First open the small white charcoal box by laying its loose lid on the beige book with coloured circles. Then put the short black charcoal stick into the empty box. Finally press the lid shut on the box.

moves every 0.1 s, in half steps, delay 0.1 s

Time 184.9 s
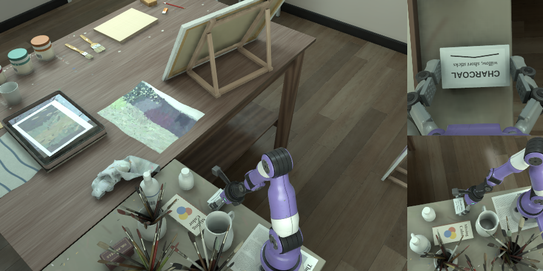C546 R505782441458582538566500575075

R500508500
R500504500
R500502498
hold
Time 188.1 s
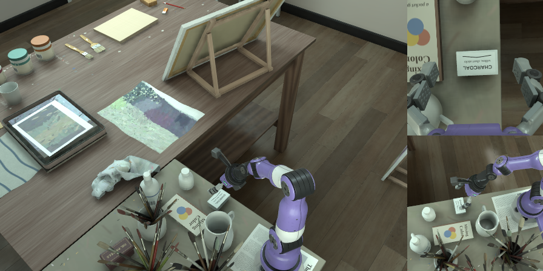C546 R505760441458583536566500575082

done
